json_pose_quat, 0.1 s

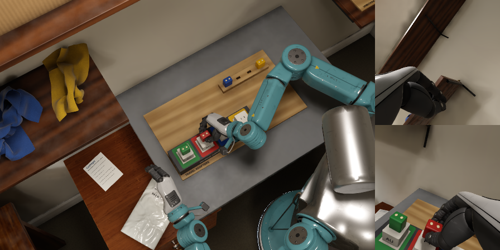R 527 72 990, 29 31 -91, 88 -46 13, 17, tips 16 28 125, 21 59 126, 4 60 125. L 565 302 1143, 89 -25 -37, -32 23 -92, 0, tips 14 -41 124, 21 -51 125, 4 -50 125. Base. Camera 214 528 2421, 25 -29 -92, -83 -56 -4
{"right": {"position": [0.527, 0.072, 0.990], "rotation": [0.054, -0.829, -0.516, -0.211], "gripper": 0.017, "thumb": [0.016, 0.028, 0.125], "index": [0.021, 0.059, 0.126], "middle": [0.004, 0.060, 0.125]}, "left": {"position": [0.565, 0.302, 1.143], "rotation": [0.366, -0.454, 0.693, -0.423], "gripper": 0.000, "thumb": [0.014, -0.041, 0.124], "index": [0.021, -0.051, 0.125], "middle": [0.004, -0.050, 0.125]}, "base": [0.000, 0.000, 0.000]}

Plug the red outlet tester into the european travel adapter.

{"right": {"position": [0.528, 0.072, 0.989], "rotation": [0.058, -0.832, -0.511, -0.207], "gripper": 0.002, "thumb": [0.019, 0.050, 0.118], "index": [0.020, 0.044, 0.120], "middle": [0.004, 0.055, 0.123]}, "left": {"thumb": [0.015, -0.044, 0.123], "index": [0.022, -0.048, 0.124]}}
